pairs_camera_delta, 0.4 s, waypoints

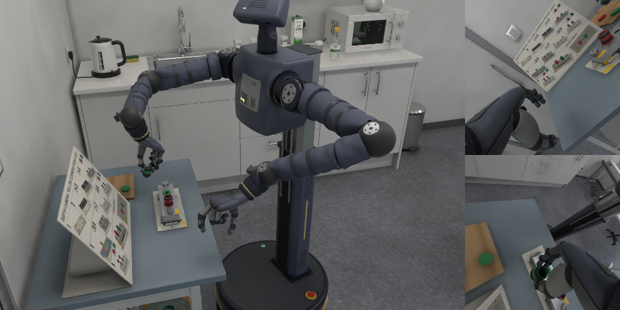R -307 48 1516, -18 95 25, 69 -7 72, 21, tips 15 28 124, 24 64 125, 6 65 126, -11 43 56, -22 42 51. L -46 216 1234, -23 95 23, 95 17 24, 66, tips 15 -6 125, 24 -87 125, 7 -87 125, -10 -40 66, -21 -39 59. Base. Camera 897, -2 -88 -48

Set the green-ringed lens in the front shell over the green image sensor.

R: position x=+51 y=+32 z=-5 rotation rx=+12.1 ry=-24.5 rz=-18.0 grip=-15 thumb thumb_x=+1 thumb_y=+19 thumb_z=-6 index index_x=-1 index_y=-9 index_z=-3 middle middle_x=+0 middle_y=-10 middle_z=-4 ring ring_x=+0 ring_y=+0 ring_z=+0 little little_x=+1 little_y=-1 little_z=+1 | L: position x=+0 y=+0 z=+0 grip=+1 thumb thumb_x=+0 thumb_y=+0 thumb_z=+0 index index_x=+0 index_y=+1 index_z=+0 middle middle_x=+0 middle_y=+0 middle_z=+0 ring ring_x=+0 ring_y=+0 ring_z=+0 little little_x=+0 little_y=+0 little_z=+0 | base forward=+0 left=+0 turn_left=+0.0
